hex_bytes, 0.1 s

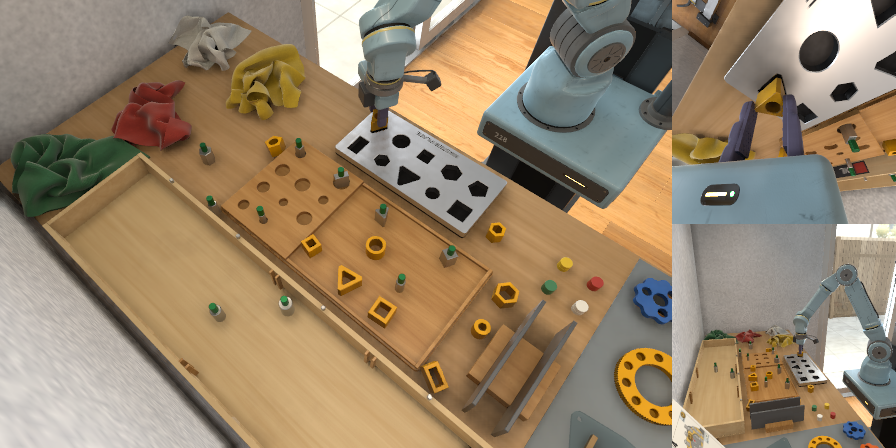R 67 678 627, 0 100 0, 33 0 -95, 31. Base. Camera 737, -3 87 50, 100 3 0

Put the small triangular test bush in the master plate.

7FF802822800800800FFF800800800
